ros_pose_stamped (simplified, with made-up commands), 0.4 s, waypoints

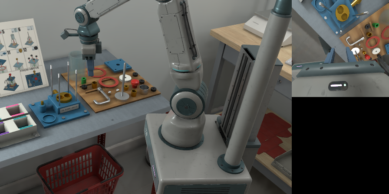R 380 -256 1049, -10 1 -100, -6 -100 0, 36. Base. Camera 406 967 1750, -17 -82 -55, -99 13 12
pose: {position: {x: 0.3799, y: -0.2560, z: 1.0490}, orientation: {x: -0.998, y: 0.029, z: 0.049, w: 0.004}}
gripper: {position: 0.0361}
base: {forward: 0.0000, left: 0.0000, turn_left: 0.000}

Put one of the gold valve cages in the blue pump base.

pose: {position: {x: 0.3668, y: -0.3784, z: 0.9619}, orientation: {x: -0.997, y: 0.045, z: 0.065, w: 0.004}}
